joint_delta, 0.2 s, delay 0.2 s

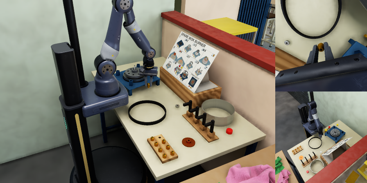R joints 9 25 124 -1 31 -59, 328 -42 155, -1 -1 -100, -77 63 0, 19. Torso joints 583. Base. Camera -369 -1248 965, 39 76 -53, 88 -47 -2

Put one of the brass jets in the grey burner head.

R308479454508565685481 B500500500
